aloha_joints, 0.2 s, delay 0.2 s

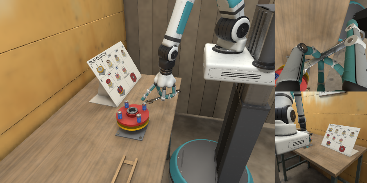R joints -40 24 137 -17 19 -80, 346 206 90, 7 -7 -100, -71 69 -10, 15, tips 0 -16 133, 100 -32 140, 9 12 132, -9 12 132, -100 -32 140. Torso joints 786. Base. Camera 216 975 591, 28 -81 -51, -95 -30 -4
[-0.691, 0.413, 2.393, -0.302, 0.337, -1.392, 0.10, 0.000, -0.016, 0.133, 0.100, -0.032, 0.140, 0.009, 0.012, 0.132, -0.009, 0.012, 0.132, -0.100, -0.032, 0.140, 0.786, 0.000, 0.000, 0.000]

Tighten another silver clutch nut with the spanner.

[-0.709, 0.337, 2.409, -0.433, 0.387, -1.439, 0.00, 0.000, -0.013, 0.130, 0.096, -0.031, 0.142, 0.009, 0.010, 0.131, -0.009, 0.011, 0.132, -0.096, -0.031, 0.141, 0.786, 0.000, 0.000, 0.000]
